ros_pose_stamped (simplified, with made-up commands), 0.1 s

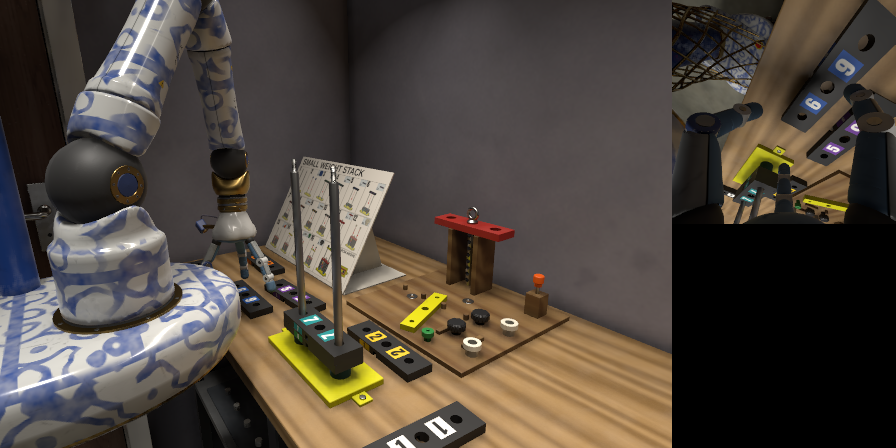R 290 195 72, -8 -13 -99, 100 0 -8, 117, tips 0 -36 146, 68 41 147, -73 42 146. Base. Camera 21 -615 431, 52 81 -28, 84 -54 -3
pose: {position: {x: 0.2903, y: 0.1952, z: 0.0718}, orientation: {x: 0.705, y: 0.705, z: -0.075, w: 0.019}}
gripper: {position: 0.1168}
thumb: {thumb_x: 0.0000, thumb_y: -0.0357, thumb_z: 0.1456}
index: {index_x: 0.0678, index_y: 0.0410, index_z: 0.1473}
middle: {middle_x: -0.0729, middle_y: 0.0424, middle_z: 0.1460}
base: {forward: 0.0000, left: 0.0000, turn_left: 0.000}

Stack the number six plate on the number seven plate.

pose: {position: {x: 0.3071, y: 0.2278, z: 0.0708}, orientation: {x: 0.706, y: 0.707, z: -0.026, w: 0.006}}
gripper: {position: 0.1166}
index: {index_x: 0.0678, index_y: 0.0408, index_z: 0.1474}
middle: {middle_x: -0.0730, middle_y: 0.0424, middle_z: 0.1460}
base: {forward: 0.0001, left: 0.0001, turn_left: 0.000}
